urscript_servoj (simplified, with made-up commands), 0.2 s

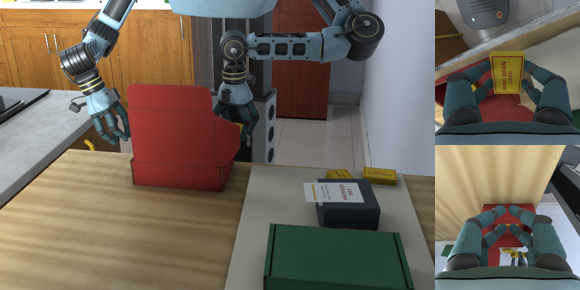R joints 26 25 -35 90 55 -91 -160, 450 -108 102, -10 36 -93, -97 -25 0, 3, tips 18 -10 131, 19 9 131, -19 10 131, -19 -9 131. L joints 27 51 -61 127 47 -92 -34, 319 166 110, 0 0 -100, 15 99 0, 45, tips 18 30 131, 19 -31 131, -19 -31 131, -19 30 131. Torso joints 867. Base. Camera 1336 633 616, -80 -41 -44, -44 90 -3
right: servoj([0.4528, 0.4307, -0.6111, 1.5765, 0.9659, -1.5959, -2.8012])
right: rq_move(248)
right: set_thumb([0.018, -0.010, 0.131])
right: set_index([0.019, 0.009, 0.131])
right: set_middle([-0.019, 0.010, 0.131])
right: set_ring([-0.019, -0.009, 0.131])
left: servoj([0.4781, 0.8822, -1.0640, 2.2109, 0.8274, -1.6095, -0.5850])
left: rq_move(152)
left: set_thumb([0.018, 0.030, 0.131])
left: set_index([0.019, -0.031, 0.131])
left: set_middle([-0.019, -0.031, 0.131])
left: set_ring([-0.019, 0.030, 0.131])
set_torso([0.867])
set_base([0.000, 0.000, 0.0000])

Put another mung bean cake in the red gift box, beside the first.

right: servoj([0.4512, 0.4319, -0.6104, 1.5790, 0.9666, -1.5957, -2.8009])
right: set_index([0.019, 0.010, 0.131])
left: servoj([0.5342, 0.6196, -1.0645, 2.0197, 0.7696, -1.7064, -0.3421])
left: rq_move(186)
left: set_thumb([0.018, 0.020, 0.129])
left: set_index([0.019, -0.015, 0.127])
left: set_middle([-0.019, -0.015, 0.127])
left: set_ring([-0.019, 0.014, 0.127])
set_base([0.000, 0.000, -0.0005])
